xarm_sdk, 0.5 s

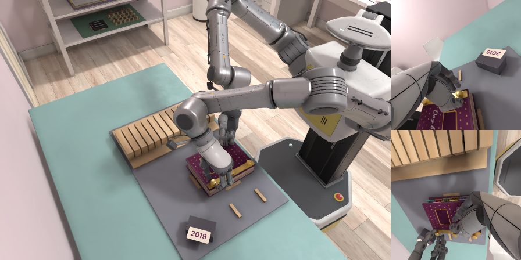R 579 28 85, 62 76 -18, -12 -14 -98, 0, tips 17 39 134, 17 63 135, 7 47 80, -11 43 71. L 659 130 70, 0 0 -100, 42 -91 0, 26, tips 15 -30 134, 25 -71 135, 7 -72 136, -11 -44 71. Base. Camera 935 541 853, -30 -59 -75, -89 45 1
right.set_servo_cartesian([578.8, 28.0, 84.7, -100.4, 0.2, -39.4])
right.set_gripper_position(0)
right.move_thumb(16.6, 39.0, 134.1)
right.move_index(17.2, 63.0, 135.2)
right.move_middle(7.0, 47.1, 80.3)
right.move_ring(-10.6, 43.2, 71.4)
left.set_servo_cartesian([658.8, 130.2, 70.4, 179.9, 0.0, 25.0])
left.set_gripper_position(213)
left.move_thumb(15.1, -29.5, 134.4)
left.move_index(25.4, -71.5, 135.2)
left.move_middle(7.0, -71.9, 135.8)
left.move_ring(-10.7, -43.6, 71.2)
base.move(0.0, 0.0, 0.0)

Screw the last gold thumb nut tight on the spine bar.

right.set_servo_cartesian([579.0, 27.2, 82.1, -100.1, 0.1, -39.4])
right.set_gripper_position(11)
right.move_thumb(16.4, 38.8, 134.1)
right.move_index(17.2, 63.1, 135.2)
right.move_middle(6.3, 49.4, 83.8)
right.move_ring(-10.6, 43.3, 71.1)
left.set_servo_cartesian([659.5, 132.2, 69.2, 180.0, 0.1, 25.4])
left.move_thumb(14.6, -28.8, 134.3)
left.move_ring(-10.7, -43.6, 70.5)
base.move(0.1, 0.0, 0.0)
